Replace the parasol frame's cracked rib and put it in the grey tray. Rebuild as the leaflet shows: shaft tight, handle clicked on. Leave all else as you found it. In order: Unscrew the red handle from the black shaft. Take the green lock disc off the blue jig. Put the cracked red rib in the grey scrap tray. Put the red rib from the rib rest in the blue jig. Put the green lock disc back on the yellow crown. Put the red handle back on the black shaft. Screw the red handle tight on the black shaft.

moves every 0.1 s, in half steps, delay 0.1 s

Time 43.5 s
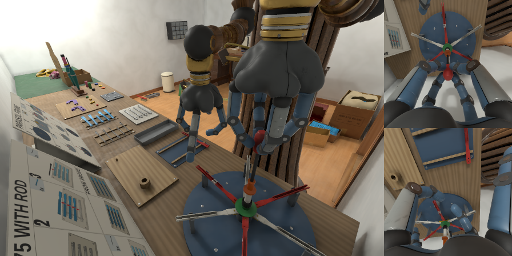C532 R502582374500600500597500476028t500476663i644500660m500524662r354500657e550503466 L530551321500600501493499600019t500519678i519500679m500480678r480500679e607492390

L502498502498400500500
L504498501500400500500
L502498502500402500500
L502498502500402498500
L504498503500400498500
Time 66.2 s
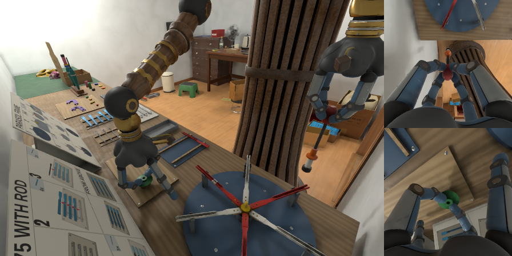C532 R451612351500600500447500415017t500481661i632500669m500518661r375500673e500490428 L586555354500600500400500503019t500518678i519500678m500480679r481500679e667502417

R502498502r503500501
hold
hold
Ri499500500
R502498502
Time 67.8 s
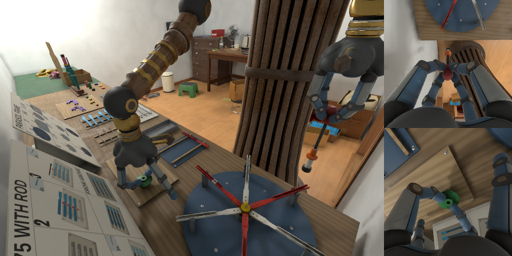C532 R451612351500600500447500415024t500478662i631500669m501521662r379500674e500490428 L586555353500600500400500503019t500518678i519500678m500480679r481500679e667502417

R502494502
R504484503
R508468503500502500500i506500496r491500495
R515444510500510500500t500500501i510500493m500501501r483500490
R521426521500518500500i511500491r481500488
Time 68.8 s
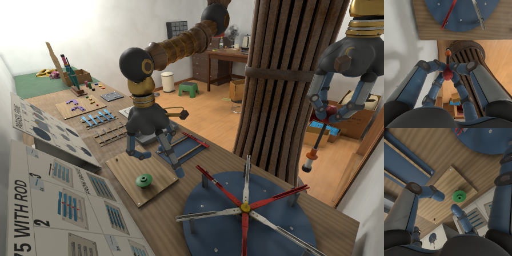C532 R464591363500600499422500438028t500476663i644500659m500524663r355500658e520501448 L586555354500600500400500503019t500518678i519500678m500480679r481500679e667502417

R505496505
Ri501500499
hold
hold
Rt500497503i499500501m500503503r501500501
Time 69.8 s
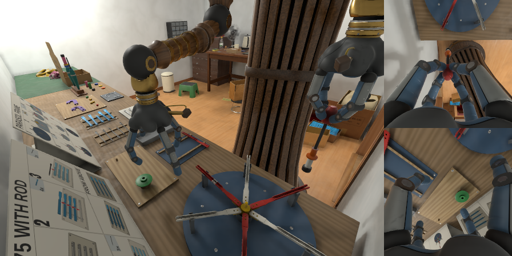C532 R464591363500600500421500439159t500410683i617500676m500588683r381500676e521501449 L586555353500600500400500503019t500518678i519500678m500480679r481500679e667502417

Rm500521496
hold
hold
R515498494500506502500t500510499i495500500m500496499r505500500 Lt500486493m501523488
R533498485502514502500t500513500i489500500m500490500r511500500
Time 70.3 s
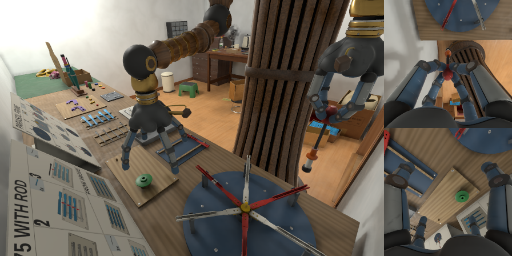C532 R465591362500600500420500440195t500393679i608500679m500607679r392500679e521501449 L586555353500600500400500503019t500518679i519500678m500480679r481500679e667502417

R559496468503522505500t500511500i488500500m500489500r512500500 Lr524498485
R582494456505530507500t500507500i489500500m500489500r512500500
R597498446507536507500t500505500i489500500m500489500r512500500
R604502443507540509500t500504500i489500500m500489500r512500500
R606508443505540509500t500505500i489500500m500489500r512500500
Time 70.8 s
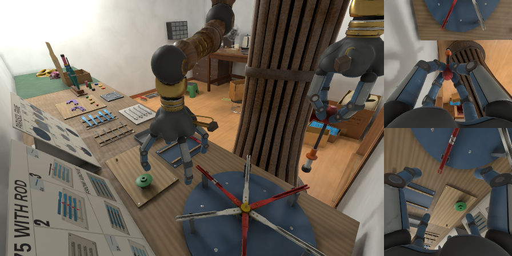C532 R487591351494600507406496467162t500408679i589500679m500589679r412500679e523500443 L586555353500600500400500503019t500518679i519500678m500480679r481500679e667502417

R604510443503540509500t500507500i489500500m500489500r512500500
R599510446502538510500t500508500i488500500m500489500r512500500
R590510453503534509500t500508500i488500500m500489500r512500500
R564506467499524506500t500509500i488500500m500489500r512500500
R537502481498514502500t500509500i488500500m500489500r512500500
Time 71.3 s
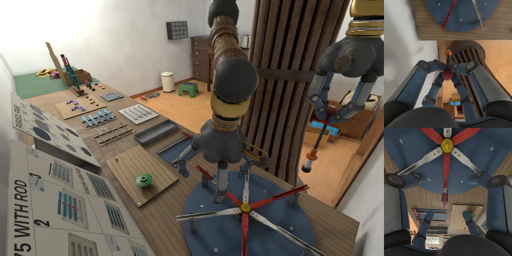C532 R511594337487598512401487498133t500420679i571500679m500572679r431500679e524497430 L586555353500600500400500503019t500518679i519500678m500480679r481500679e667502417

R517500492498506500500t500509500i488500500m500488500r512500500
R507498497t500509500i488500500m500488500r512500500
R502500500500500498500t500511500i488500500m500488500r512500500
Rt500512500i488500500m500487500r512500500
R500498502t500512500i487500500m500487500r512500500
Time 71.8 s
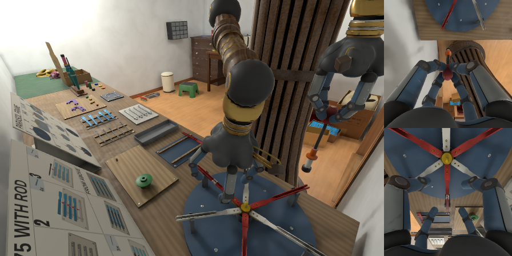C532 R514594336488598513401488501098t500436679i553500679m500554679r449500679e524496427 L586555353500600500400500503019t500518679i519500678m500480679r481500679e667502417

Rt500513500i487500500m500487500r512500500
Rt500513500i487500500m500487500r512500500
Rt500513500i487500500m500487500r513500500 Lm500523486r524499485
R499502504t500513500i487500500m500486500r513500500
R499506504t500513499i487500499m500487499r512500499
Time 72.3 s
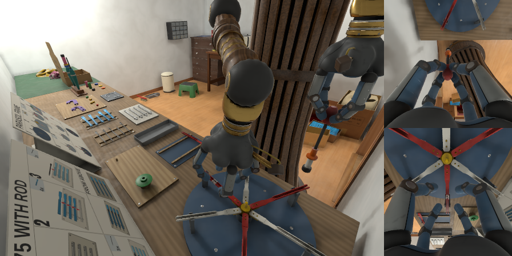C532 R514594336488598513401488501058t500457679i534500680m500534680r467500679e524496428 L586555353500600500400500503018t500518679i519500678m500480679r481500679e667502417

R499514506t500513499i493500499m500493499r506500499
R497518508t500513500i495500500m500495500r504500500
R497522510t500501500i497500499m500497499r503500499
R497524510t500502498i491500497m500491497r508500497
R499520506t500504500i499500500m500499500r501500500
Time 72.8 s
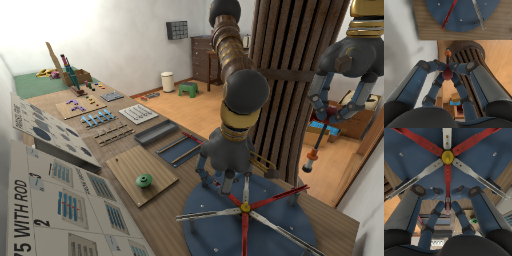C532 R513600337488598513401488501034t500470678i523500678m500523678r477500678e524496427 L586555353500600500400500503018t500518679i519500678m500480679r481500679e667502417

R499516504t500505499i498500499m500497499r502500499
R498510502t500505499i496500498m500496498r504500498
R497506504t500501501i503500501m500503501r498500501
R499502504t500501500i499500500m500499500r501500500
Rt500500501i504500502m500504502r496500502
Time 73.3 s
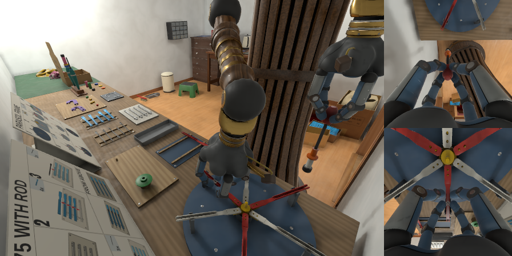C532 R513603338488598513401488501027t500475678i522500678m500522678r478500677e524496427 L586555353500600500400500503018t500518679i519500678m500480679r481500679e667502417

hold
Rt500504501i498500501m500497501r502500501
hold
Rt500505500i495500500m500495500r505500500
Rt500506500i495500500m500494500r505500500
Rt500506500i495500500m500499500r505500500
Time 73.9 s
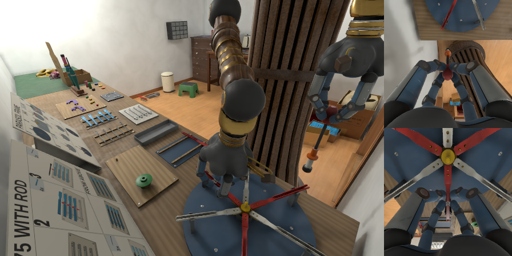C532 R513603338488598513401488501020t500480679i520500679m500520680r480500679e524496427 L586555353500600500400500503018t500518679i519500678m500480679r481500679e667502417

Rt500502499i497500499m500496498r502500499
R500500502t500504497i493499496m500492495r506500496
Rt500505496i492499495m500490494r507501495
Ri493499496m499492496
Rt500504497r505501497
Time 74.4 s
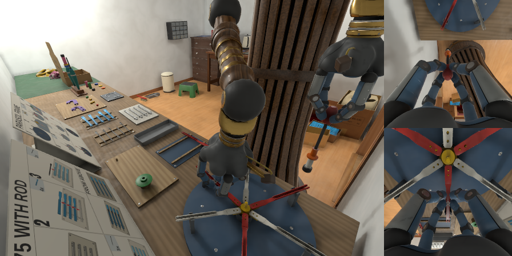C532 R513603338488598513401488501015t500483679i517501678m501517678r483499678e524496427 L586555353500600500400500503018t500518679i519500678m500480679r481500679e667502417

hold
Ri494498497r505502498 Lt501486492i479499488m500523487r523500485
hold
R502494500
R502482500
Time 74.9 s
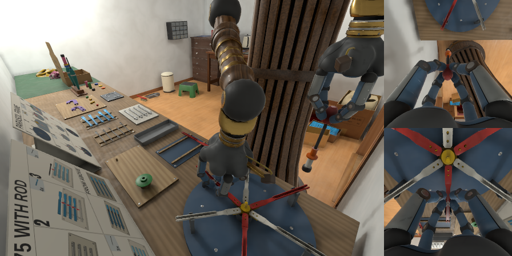C532 R513603338488598513401488501016t500482678i517501678m501517678r482499678e524496427 L586555353500600500400500503018t500518679i519500678m500480679r481500678e667502417

R502462502500498500500e494504511
R499438506500496500500e494508523
R486438526500486498500
R460462565501470494500i494497496m497494497
R439488596501458492500
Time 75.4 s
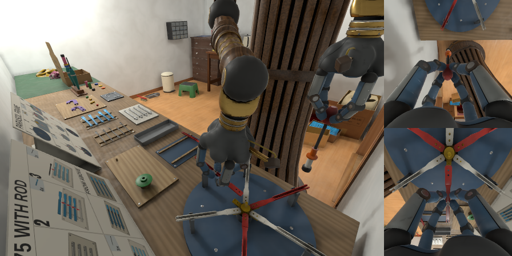C532 R510591341488599511401489493016t500482678i517501678m501517678r482499678e526500439 L586555353500600500400500503018t500518679i519500678m500480679r481500678e667502417

R432500605503454492500
R432502605503454492500
R432502603503454494500i494497497r506503497
R432502603503452494500
R434500603501452494500
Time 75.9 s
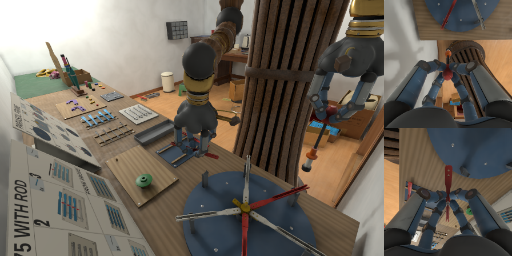C532 R492590368493599507412497452016t500482678i517501678m500517678r482499678e538503460 L586555354500600500400500503018t500518679i519500678m500480679r481500678e667502417

R432500605501454496500
R432500605501454496500
R432500605501454496500
R432502603501454496500
R434508601501454496500i494496497r506504496
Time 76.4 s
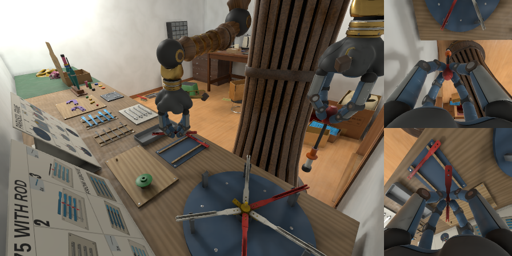C532 R473590396496600504442501419016t500482678i517501678m500517678r482499678e546503469 L586555354500600500400500503018t500518679i519500678m500480679r481500678e667502417

R434516601501456496500
R437530598499456496500
R440546592498458498500
R444554587498460498500
R449554581498462500500
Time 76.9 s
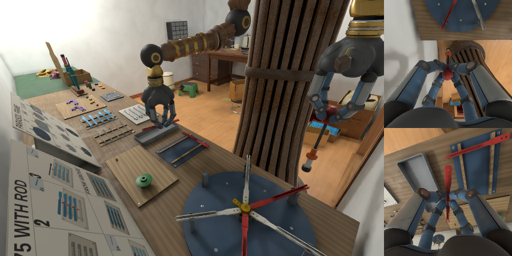C532 R455599421500600501480501402016t500482678i518500678m500517678r482500678e543503470 L586555353500600500400500503018t500518679i519500678m500480679r481500678e667502417

R457544568498468500500
R473528544500480500500 Lt501486492r523499486
R487514522502490502500
R494506511502496502500
R499500506500498502500
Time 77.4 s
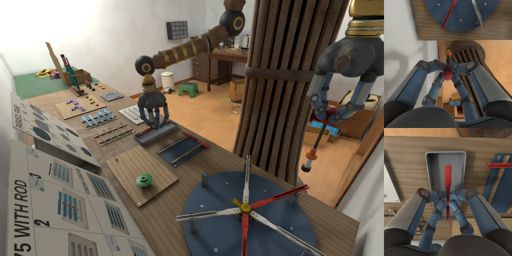C532 R447608434501600500501500400016t500482678i518500678m500517678r482500678e539503468 L586555354500600500400500503018t500518679i519500678m500480679r481500678e667502417

hold
hold
hold
R504516501502500500500
R504530501m496494496r506504497
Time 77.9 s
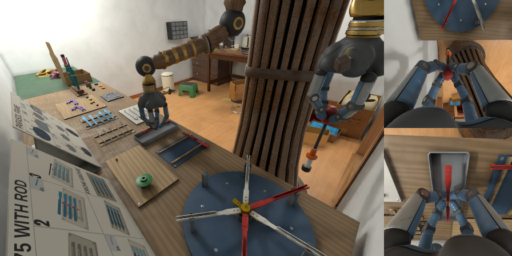C532 R446608435500600500501500400016t500482678i518500678m500517678r482500678e539503468 L586555354500600500400500503018t500518679i519500678m500480679r481500678e667502417

R504532501
R502526500t500503499i496497498m497495498r505503498
R502516502t500501500i499499500m499498500r502501500
R504504503t500499500i501500500m500500501r499500500
Ri501500500m500501500
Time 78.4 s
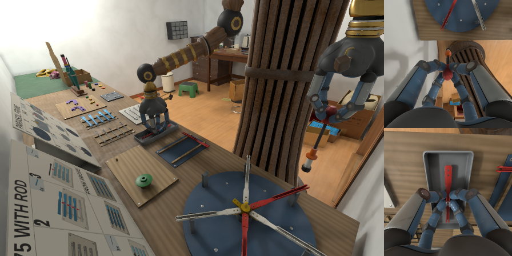C532 R447615434500600500501500400016t500482679i518501678m500518679r482499678e537503467 L586555353500600500400500503018t500518679i519500678m500480679r481500678e667502417

Rt500498500i502499500m500502500r498501500
Rt500497500i502499500m500504500r497501500
Rt500495500i504499500m500505500r496501500
Rt500495500i504499499m500506500r496501499
Ri504500500m500505501
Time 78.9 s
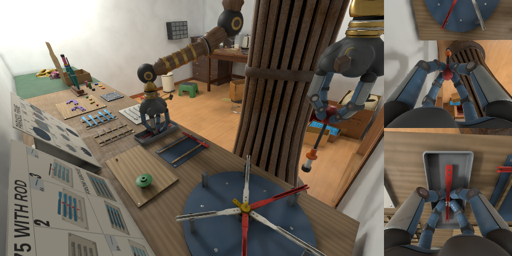C532 R447615435500600500501500400023t500478678i521500678m500521678r478499678e537503467 L586555353500600500400500503018t500518679i519500678m500480679r481500678e667502417

Rt500497501i502500500m500504501r499500500
Ri500500501r501500501
Rt500499500i499500500m500499500r500501500
Rt500503499i494500498m500494498r504500498
hold
Rt500503499i496500498
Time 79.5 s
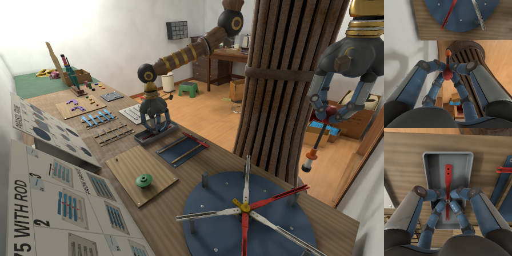C532 R447615435500600500501500400021t500478677i520500677m500519677r479500676e537503467 L586555353500600500400500503018t500518679i519500678m500480679r481500678e667502417

Rt500496502i505500502m500506502r496500502
Rt500496502r495500503
Rt500496502
Rt500497502e500500490
hold
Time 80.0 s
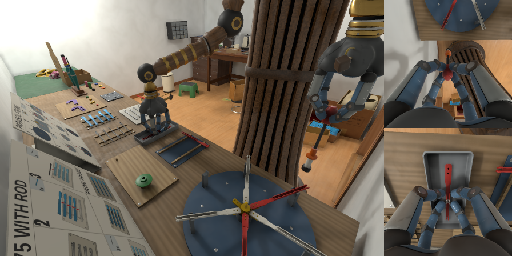C532 R447615435500600500501500400029t500476678i524500678m500524678r476500678e537503467 L586555354500600500400500503018t500518679i519500678m500480679r481500678e667502417

Rm500501501
R502500500500498500500t500497502
Re500500490
Rt500497501
R502492502
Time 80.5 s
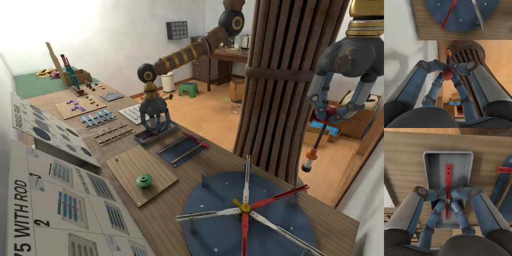C532 R447615435500600501502501400030t500476679i524500678m500525679r475500679e538503465 L586555353500600500400500503018t500518679i519500678m500480679r481500678e667502417

R502476500
R513454496500510500500t500500499
R532434489500530500500t500502499
R556440478500552500500e561496501 Lt501486492i478500487r522499487
R576468467500570500500e567494496
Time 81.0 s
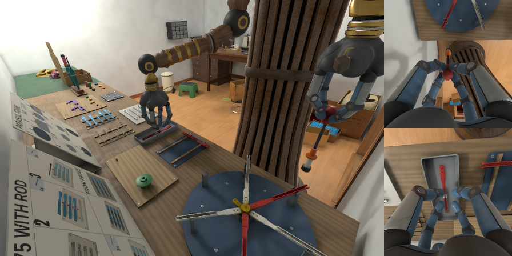C532 R453603432500600501481501402031t500475679i524500678m500525679r475500679e547503467 L586555354500600500400500503018t500518679i519500678m500480679r481500678e667502417

R587492462498580500500 Lt501486492
R589498461498582500500 Lt501486492
R589500461500584500500 Lt501486492
R591502461500586500500 Lt501486492
R591506463498584500500e570482480 Lt501486492
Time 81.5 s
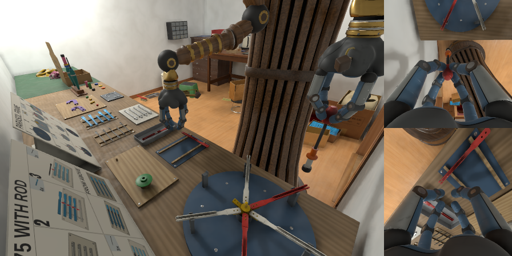C532 R477602422500600501417500445030t500475679i524500678m500525679r475500679e566500466 L586555353500600500400500503018t500518679i519500678m500480679r481500679e667502417

R586510464498582500500e567480472 Lt501486492
R574512467500570500500e555480472 Lt501486492
R550510477500548500500 Lt501486492
R528506490498528500500 Lt501486492
R515502496498512500500 Lt501486492
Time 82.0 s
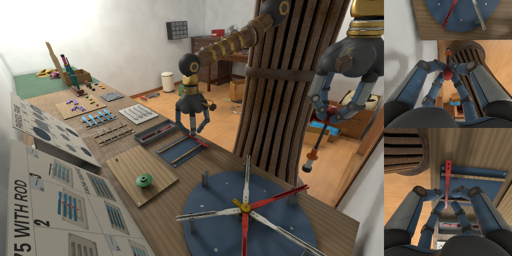C532 R494605414500600500400500497030t500475679i524500678m500525679r475500679e579495460 L586555353500600500400500503018t500518679i519500678m500480679r481500679e667502417

R506500501500504500500 Lt501486492
R502500502500502500500 Lt501486492
Lt501486492
Lt501486492
Lt501486492
Lt501486492
Lt501486492
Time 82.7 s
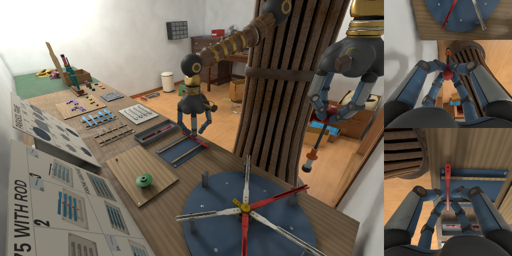C532 R495605414500600500400500499030t500475679i524500678m500525679r475500679e580495460 L586555353500600500400500503018t500518679i519500678m500480679r481500679e667502417

Lt501486492
Lt501486492
Lt501486492
Lt501486492
Lt501486492
Lt501486492
R500504502 Lt501486492
R502514502 Lt501486492
R502526502 Lt501486492
R500538502 Lt501486492
R500540502 Lt501486492
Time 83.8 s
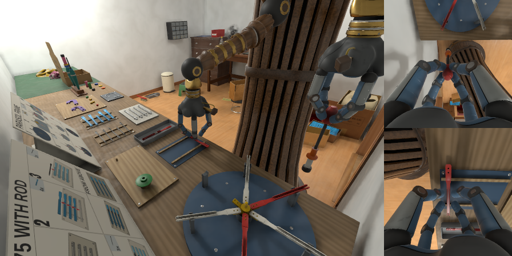C532 R495610414500600500400500499030t500475679i524500678m500525679r475500679e577496460 L586555353500600500400500503018t500518679i519500678m500480679r481500679e667502417

R500530502 Lt501486492
R500518502 Lt501486492
R500508502498500500500 Lt501486492
Lt501486492
Lt501486492
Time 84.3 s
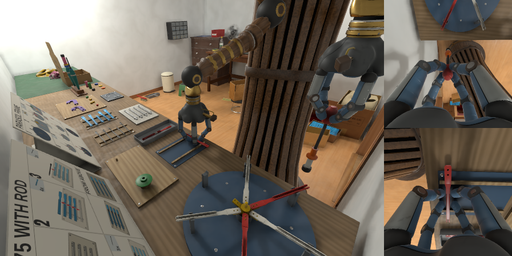C532 R495615414500600500400500499030t500475679i524500678m500525679r475500679e575497460 L586555353500600500400500503018t500518679i519500678m500480679r481500679e667502417

Rt500504500i496500500m500496500r504500500 Lt501486492
Rt500505500m500495500r505500500 Lt501486492
Rt500505500i496500500m500495500r505500500 Lt501486492
Rt500505500i495500500m500495500r505500500 Lt501486492
Rt500505500m500495500r505500500 Lt501486492
Rt500500499i500499500m500499500r505500500 Lt501486492
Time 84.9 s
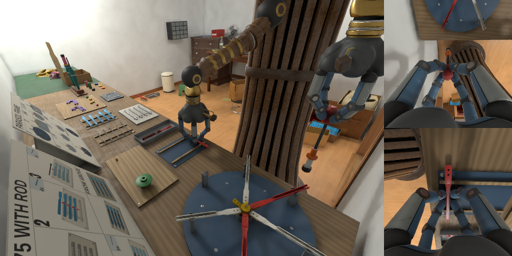C532 R494615414500600500400500499019t500481679i520500679m500519679r481500679e575497460 L586555353500600500400500503018t500518679i519500678m500480679r481500679e667502417

Rt500503498i496499497m500495497r504500497 Lt501486492
Rt500505497i491499495m500492495r507501495 Lt501486492
Rm499492496 Lt501486492
Ri493500497 Lt501486492
Lt501486492
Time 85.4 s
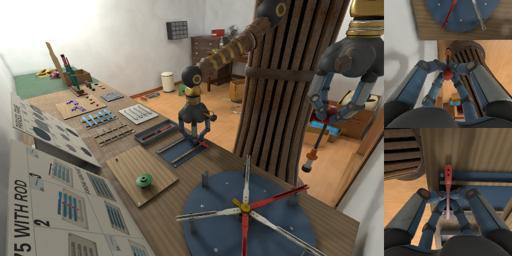C532 R495615414500600500400500499015t500483678i518500678m501518678r483499678e575497460 L586555353500600500400500503018t500518679i519500678m500480679r481500679e667502417

Lt502486492
Ri494498497r505501498 Lt502486492
R500494500 Lt502486492
R500480500 Lt502486492
R495458493 Lt502486492
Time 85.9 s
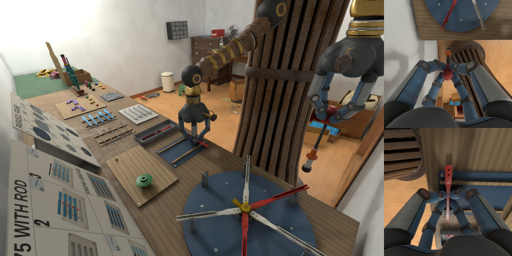C532 R495613414500600500400500499015t500483679i518501678m501517678r483499678e576496460 L586555353500600500400500503018t500518679i519500678m500480679r481500679e667502417

R487428480502500500500e509496493 Lt502486492
R478412460e498500488 Lt502486492
R470418433504500503500 Lt502486492
R463436409503500505500i494498497m498494497r506502497 Lt502486492
R462460391505500505500 Lt502486492
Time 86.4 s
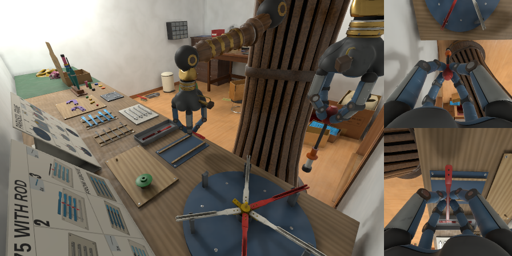C532 R488594400498600502400498499015t500483679i518501678m501517678r483499678e571498458 L586555353500600500400500503018t500518679i519500678m500480679r481500679e667502417

R471482386504502503500 Lt502486492
R491494396504502503500 Lt502486492
R506496406502500502500 Lt502486492
R519496416502500502500 Lt502486492
R525496427500500502500 Lt502486492
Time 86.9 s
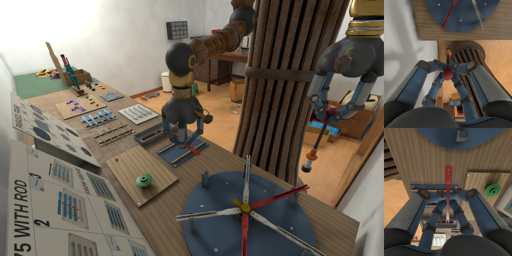C532 R486591372494600507400494500015t500483679i518501678m501517678r483499678e541503456 L586555353500600500400500503018t500518679i519500678m500480679r481500679e667502417

R530498436500500502500 Lt502486492
R532500438500500502500i494497497r506503497e385490483 Lt502486492
R535500441500500500500e389484471 Lt502486492
R543500446500500500500e415480459 Lt502486492
R549500445500500500500e441480447 Lt502486492
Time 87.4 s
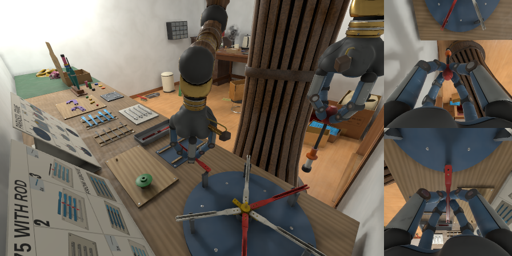C532 R495591355490599510401490500015t500482679i518500678m501517678r483499678e514500450 L586555353500600500400500503018t500518679i519500678m500480679r481500679e667502417

R556498440500500500500e443474433 Lt502486492
R564498435502500500500e436464416 Lt502486492m501523487
R567500433502500500500e442454402 Lt502486492
R555520444e481464412 Lt502486492
R540542462500500498500i494497497m497495497e511476429 Lt502486492
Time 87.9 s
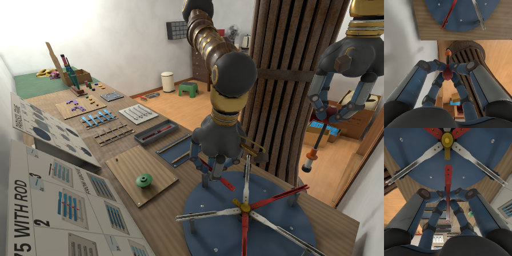C532 R510593339487598513401487500015t500482679i518500678m501517678r483499678e502490428 L586555353500600500400500503018t500518679i519500678m500480679r481500678e667502417

R525542484 Lt502486492
R507526497 Lt502486492
R499514504 Lt502486492
R499508504 Lt502486492
Lt502486492
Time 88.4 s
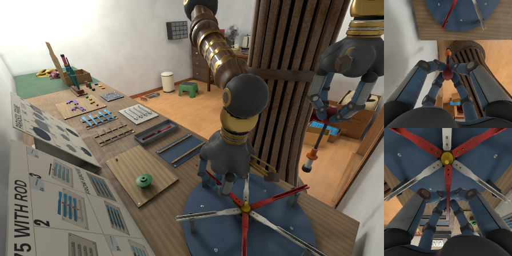C532 R513600337488598513401488500016t500482679i518500678m501518678r483499678e504489422 L586555354500600500400500503018t500518679i519500678m500480679r481500678e667502417

R502500502 Lt502486492m500523487
Lt502486492
Lt502486492
Lt502486492
R499502506 Lt502486492
